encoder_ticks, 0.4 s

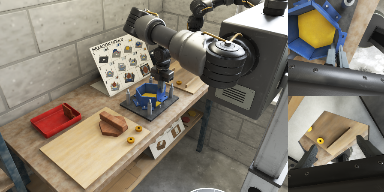R joints 102 46 -121 95 -67 6 -15, 531 -385 176, 0 0 -100, -45 -89 0, 100. L joints 94 -8 -120 86 -60 6 -82, 477 -25 118, 0 0 -100, -100 -6 0, 6. Torso joints 863. Camera -144 808 786, 55 -62 -57, -74 -67 1
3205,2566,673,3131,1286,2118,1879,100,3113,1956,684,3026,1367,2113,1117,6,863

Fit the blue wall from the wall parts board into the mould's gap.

3214,2569,676,3142,1279,2119,1886,110,3088,1954,668,3006,1381,2097,1103,0,864
